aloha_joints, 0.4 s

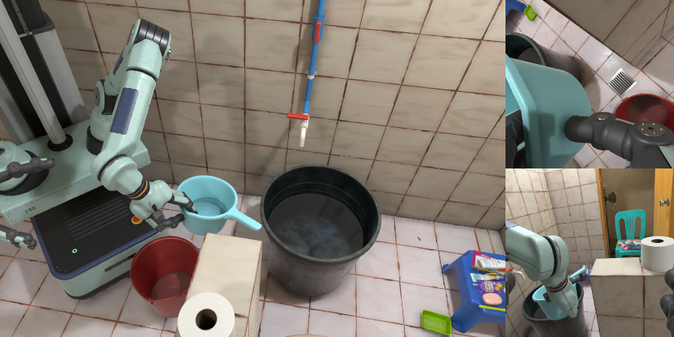R joints -6 0 -11 120 60 61 -33, 559 -105 991, 50 85 -19, 82 -53 -21, 152, tips 0 -92 177, 15 90 178, -15 90 178. L joints -5 35 24 100 146 -89 -8, 601 177 725, 17 39 -91, 3 -92 -39, 0, tips 0 -12 158, 15 -34 180, -15 -28 179. Torso joints 202. Camera 1227 -21 1644, -54 40 -74, 58 82 1
[-0.092, 0.605, 0.414, 1.752, 2.557, -1.545, -0.136, 0.00, 0.000, -0.012, 0.158, 0.015, -0.034, 0.180, -0.015, -0.028, 0.179, -0.106, -0.007, -0.184, 2.100, 1.044, 1.065, -0.577, 1.00, 0.000, -0.092, 0.177, 0.015, 0.090, 0.178, -0.015, 0.090, 0.178, 0.202]

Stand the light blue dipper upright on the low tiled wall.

[0.020, 0.461, 0.494, 1.666, 2.602, -1.586, -0.524, 0.00, 0.000, -0.023, 0.150, 0.015, -0.012, 0.174, -0.015, -0.012, 0.174, -0.106, -0.008, -0.184, 2.100, 1.045, 1.064, -0.576, 1.00, 0.000, -0.092, 0.177, 0.015, 0.090, 0.178, -0.015, 0.090, 0.178, 0.202]
